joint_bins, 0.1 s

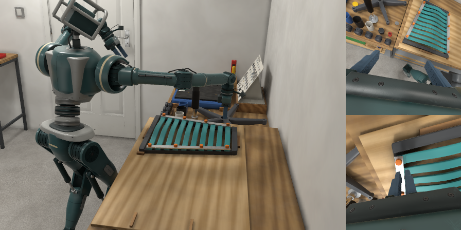R joints 88 65 -98 51 -85 82 50, 478 -599 901, 0 -1 -100, -91 -42 0, 10. L joints 109 29 -71 125 -82 73 -135, 323 -36 1161, 26 -54 -80, -86 -51 7, 110. Torso joints 381. Base. Camera -1173 -1341 1641, 77 50 -38, 55 -83 3

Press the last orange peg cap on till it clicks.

134 143 130 159 123 134 144 116 128 128 128 128 128 128 128 255 128 128 128 128
